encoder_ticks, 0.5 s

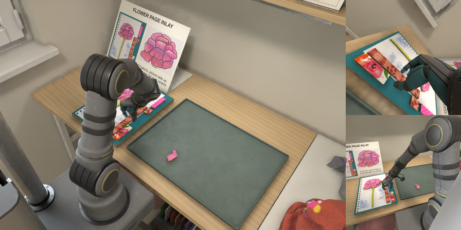R joints -8 15 10 125 -127 -42 65, 358 202 47, 0 -1 -100, -1 100 -1, 16, tips 13 19 104, 13 59 105, 5 36 62. Torso joints 446. Base. Camera -141 -419 845, 55 44 -71, 64 -77 1
1958,2220,2161,3471,603,1572,2791,16,13,19,104,13,59,105,5,36,62,446,0,0,2048

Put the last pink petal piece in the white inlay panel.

2111,2134,2038,3571,589,1467,2659,15,13,20,105,13,59,105,5,36,63,446,0,0,2048
